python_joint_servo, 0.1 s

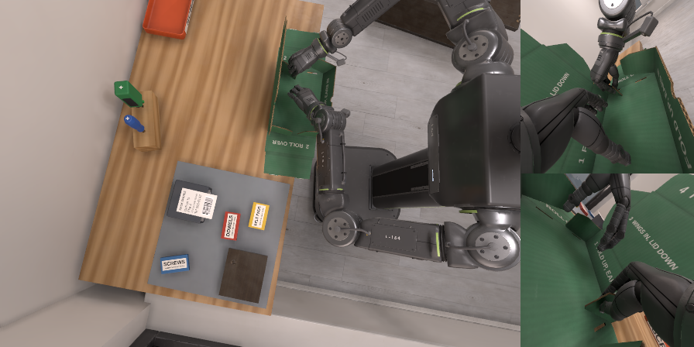R joints 36 79 -77 107 106 4 -52, 459 -318 857, 39 6 -92, 69 64 33, 0, tips 7 27 104, 15 35 102, 5 39 50, -9 37 47, -18 35 43. L joints 57 3 -87 91 32 -51 31, 422 -202 891, 12 -11 -99, -45 88 -16, 80, tips 13 7 104, 18 -86 105, 4 -86 105, -10 -86 102, -23 -84 88. Torso joints 770. Base. Camera 564 171 1865, -1 -13 -99, -100 -6 2
right.servo_j([0.620, 1.386, -1.337, 1.861, 1.845, 0.062, -0.907])
right.gripper.move(0.000)
right.move_thumb(0.007, 0.027, 0.104)
right.move_index(0.015, 0.035, 0.102)
right.move_middle(0.005, 0.039, 0.050)
right.move_ring(-0.009, 0.037, 0.047)
right.move_little(-0.018, 0.035, 0.043)
left.servo_j([0.988, 0.054, -1.525, 1.582, 0.552, -0.889, 0.547])
left.gripper.move(0.080)
left.move_thumb(0.013, 0.007, 0.104)
left.move_index(0.018, -0.086, 0.105)
left.move_middle(0.004, -0.086, 0.105)
left.move_ring(-0.010, -0.086, 0.102)
left.move_little(-0.023, -0.084, 0.088)
torso.move(0.770)
base.move(0.000, 0.000, 0.000)

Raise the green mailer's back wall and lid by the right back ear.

right.servo_j([0.606, 1.354, -1.326, 1.834, 1.835, 0.042, -0.885])
right.move_thumb(0.018, 0.067, 0.081)
right.move_index(0.022, 0.007, 0.080)
right.move_middle(0.005, 0.037, 0.054)
right.move_ring(-0.009, 0.036, 0.047)
right.move_little(-0.018, 0.035, 0.044)
left.servo_j([0.955, 0.056, -1.491, 1.661, 0.362, -1.005, 0.773])
left.move_index(0.018, -0.085, 0.105)
left.move_middle(0.003, -0.085, 0.105)
left.move_little(-0.024, -0.086, 0.088)
torso.move(0.769)
